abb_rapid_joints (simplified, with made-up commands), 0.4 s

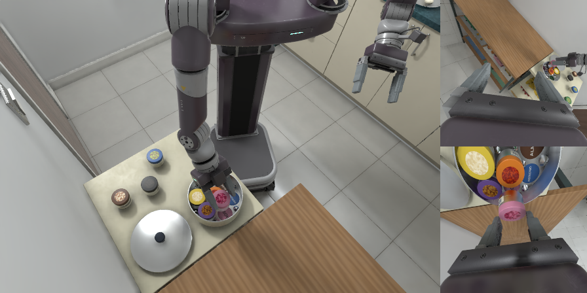R joints 13 59 16 89 -68 -22 28, 561 -223 124, 46 25 -85, -49 87 0, 53. L joints 32 -6 61 117 -63 -54 -159, 405 216 317, 76 -37 -53, -32 -93 18, 94. Torso joints 906. Base. Camera 846 -286 889, -51 9 -86, 16 99 1
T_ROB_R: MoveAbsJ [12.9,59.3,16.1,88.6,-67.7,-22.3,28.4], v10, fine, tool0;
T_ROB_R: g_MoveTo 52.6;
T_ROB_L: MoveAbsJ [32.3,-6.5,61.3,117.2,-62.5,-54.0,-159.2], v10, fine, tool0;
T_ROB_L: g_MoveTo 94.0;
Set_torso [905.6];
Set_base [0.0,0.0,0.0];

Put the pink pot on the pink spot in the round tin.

T_ROB_R: MoveAbsJ [11.1,62.6,13.7,85.8,-70.3,-21.6,32.3], v60, fine, tool0;
T_ROB_R: g_MoveTo 42.6;
T_ROB_L: MoveAbsJ [32.4,-6.5,61.3,117.3,-62.6,-54.1,-159.2], v10, fine, tool0;
Set_base [0.0,-0.1,0.0];
